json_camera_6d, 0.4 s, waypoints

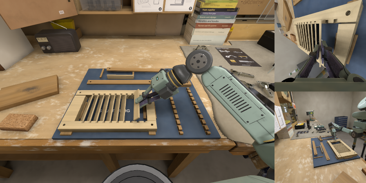R 12 39 470, -71 50 50, 71 51 49, 5. Base. Head 0 44. Camera 431, 0 -72 -69
{"arm": {"position": [0.012, 0.039, 0.470], "rotation": [0.005, -0.698, 0.716, 0.708, 0.508, 0.490], "gripper": 0.005}, "base": [0.000, 0.000, 0.000], "head": [0.001, 0.767]}

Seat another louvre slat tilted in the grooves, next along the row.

{"arm": {"position": [0.006, 0.042, 0.473], "rotation": [0.005, -0.698, 0.716, 0.706, 0.510, 0.492], "gripper": 0.000}, "base": [0.000, 0.000, 0.000], "head": [0.002, 0.767]}
